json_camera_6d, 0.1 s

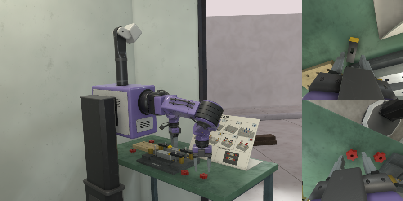R 264 352 1462, 4 99 14, -97 1 26, 56. L 156 299 1922, 5 99 15, 20 13 -97, 48. Base. Camera 613, -4 -99 -13
{"right": {"position": [0.264, 0.352, 1.462], "rotation": [-0.255, 0.147, -0.956, -0.966, 0.006, 0.258], "gripper": 0.056}, "left": {"position": [0.156, 0.299, 1.922], "rotation": [0.978, -0.073, 0.194, 0.202, 0.133, -0.970], "gripper": 0.048}, "base": [0.000, 0.000, 0.000]}

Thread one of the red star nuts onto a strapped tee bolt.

{"right": {"position": [0.269, 0.354, 1.466], "rotation": [-0.255, 0.140, -0.957, -0.966, 0.002, 0.258], "gripper": 0.056}, "left": {"position": [0.161, 0.303, 1.927], "rotation": [0.979, -0.064, 0.195, 0.202, 0.125, -0.971], "gripper": 0.048}, "base": [0.001, 0.000, 0.000]}
